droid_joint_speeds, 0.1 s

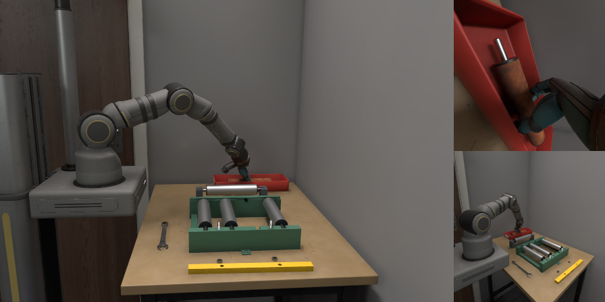R joints -19 64 15 71 56 16 -131, 572 340 26, 47 1 -88, -2 100 0, 50, tips 13 8 105, 20 70 105, 5 71 105. Torso joints 580. Base. Camera 342 -1092 465, 9 97 -21, 100 -9 1

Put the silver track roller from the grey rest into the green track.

[-0.01, -0.10, -0.04, 0.06, -0.01, 0.04, 0.05, 0.38, 0.000, 0.000, 0.000, 0.000, 0.000, 0.000, 0.000, 0.000, 0.000, 0.000, 0.000, 0.000, 0.00]
